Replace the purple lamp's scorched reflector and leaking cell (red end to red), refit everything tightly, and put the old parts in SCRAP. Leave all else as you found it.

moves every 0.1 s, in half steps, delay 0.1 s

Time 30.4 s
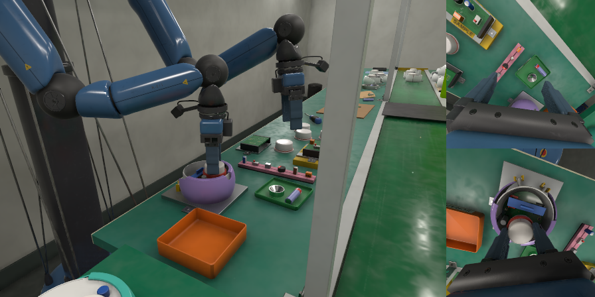C521 R494576410500600500502500600050e416527400 L546554430508599492498492400094e474524468

R500498500502400499500
R500498500499398498500
R499498503499398498500
R501498502502398499500
R501498502502396499500
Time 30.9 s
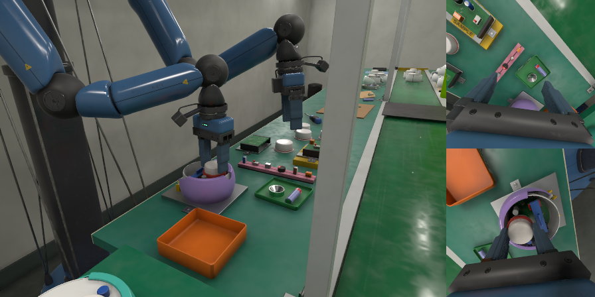C521 R494576410500600500422500562050e416527400 L546554430508599492498492400094e474524468

R499498503502396499500
R499498503502398499500
R499498503502398499500
R499498503502398499500
R499498503502398499500
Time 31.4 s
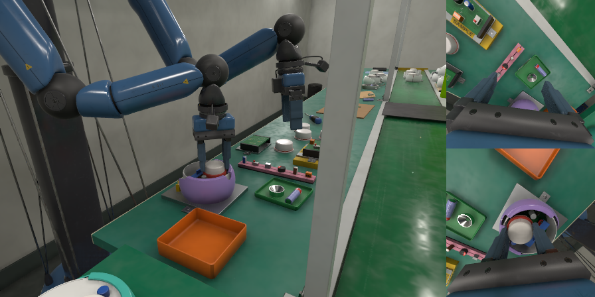C521 R494575410500600499405499470050e416527400 L546554430508599492498492400094e474524468

R499498503502396499500
R498498501500396500500
R498500501500398500500
R498500501500422500500
R498500501500462500500
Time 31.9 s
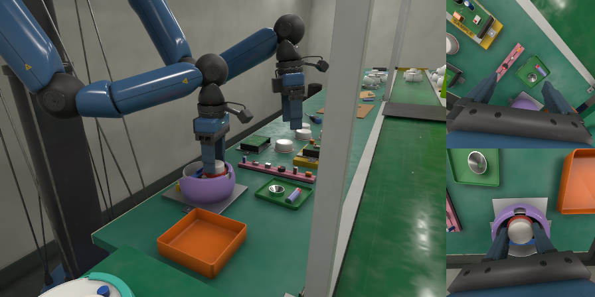C521 R494575410500600499471499404050e416527400 L546554430508599492498492400094e474524468

hold
hold
R498492501 L495500498498488501460
R498486501 L490502496496474502460
R496474500504502498500 L480504493492456501460
